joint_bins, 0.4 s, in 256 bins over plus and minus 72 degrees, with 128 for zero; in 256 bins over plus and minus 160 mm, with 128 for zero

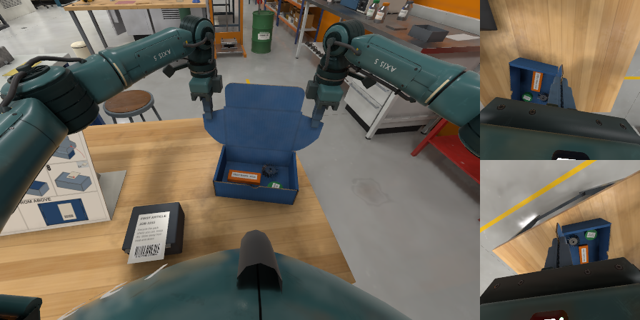R joints 88 26 -80 65 -95 98 -49, 580 -176 199, -1 0 -100, -100 5 1, 2. L joints 89 17 -82 55 -94 96 -55, 598 132 199, -1 -1 -100, 100 -5 -1, 2. Torso joints 421. Base. Head 4 47. Camera 109 5 529, 68 5 -73, 7 -100 0

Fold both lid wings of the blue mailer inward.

127 133 129 139 126 126 155 0 127 135 129 143 127 126 156 0 128 128 128 128 128 128
